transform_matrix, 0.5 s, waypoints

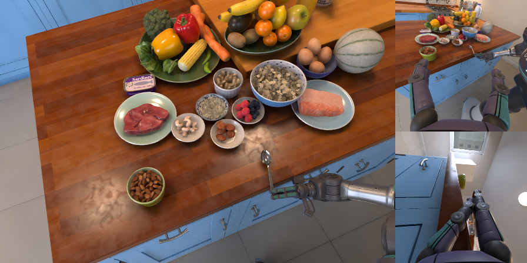R 227 -264 -10, 83 54 13, -20 6 98, 0, tips 0 14 95, 8 23 104, -8 21 104. L 308 108 244, 13 -95 -30, -99 -15 5, 83, tips 0 50 96, 8 -49 97, -8 -49 97. Camera 299 4 721, 23 -44 -87, -92 -39 -4
right matrix: -0.525 -0.197 0.828 0.227 0.837 0.057 0.544 -0.264 -0.155 0.979 0.135 -0.010; gripper: 0.000; thumb: 0.000 0.014 0.095; index: 0.008 0.023 0.104; middle: -0.008 0.021 0.104
left matrix: 0.091 -0.988 0.128 0.308 -0.289 -0.150 -0.945 0.108 0.953 0.048 -0.299 0.244; gripper: 0.083; thumb: 0.000 0.050 0.096; index: 0.008 -0.049 0.097; middle: -0.008 -0.049 0.097

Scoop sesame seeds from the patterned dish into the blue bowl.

right matrix: -0.526 -0.191 0.829 0.228 0.837 0.059 0.544 -0.264 -0.153 0.980 0.129 0.007; thumb: 0.000 0.040 0.068; index: 0.008 -0.012 0.096; middle: -0.008 -0.010 0.097
